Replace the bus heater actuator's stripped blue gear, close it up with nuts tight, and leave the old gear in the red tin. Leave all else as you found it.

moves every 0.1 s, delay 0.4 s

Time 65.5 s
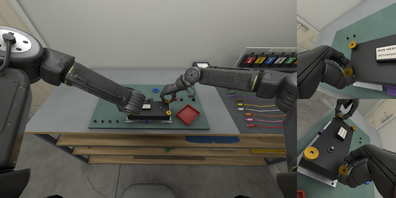C548 R525616352502600501401502513018t515524604i520556605m505554605r491536547l482535543e595549298 L475616334501600500565499424017t515476604i520447605m506444605r491464547l482465543e430527310 E500549

R499499497500485499500 L501499496500485500500e512500500
R499499497 Le505501500
L501499496
hold
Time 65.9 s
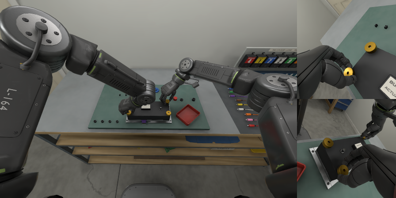C548 R525615351499600501412500452018t514525604i520557605m505555605r491536547l482535543e584555304 L475615334500600500598500480018t516476604i520448605m506445605r491464547l482465543e446522309 E500549

hold
L500499498500500500500
Lt496489497
hold
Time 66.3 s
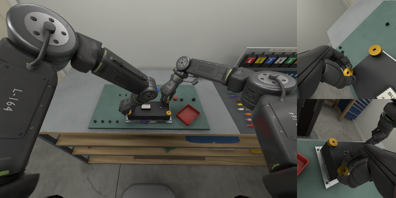C548 R525615351499600501419500441019t514524604i520556605m505555605r491536547l482535543e581554306 L475615334500600500600500493018t515476604i520447605m505445606r491464547l482465543e449521309 E500549

hold
L500499498500500500500
hold
L500499498
hold
